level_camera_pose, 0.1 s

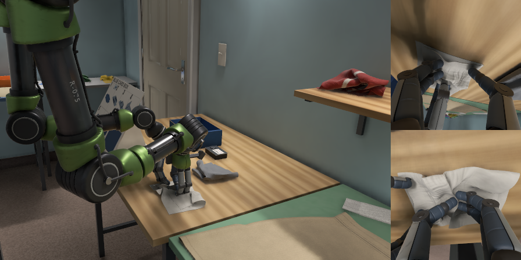R -38 521 947, 0 100 0, 47 0 -88, 0, tips 0 -6 141, 12 8 144, -12 8 144. L -64 517 1017, 22 91 -35, 75 7 65, 46, tips 0 32 145, 12 -31 146, -12 -31 147. Base. Camera 537, 1 32 95, 100 -3 0
R490630487500600500547500412000t500500500i500500500m500500500 L484629504522591465575507565046t500500500i500500500m500500500 B500500500

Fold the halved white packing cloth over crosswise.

R490630487497600505547506412000t500512494i500488495m500487495 L484630504522591465575508565049t500503500i500499500m500501500
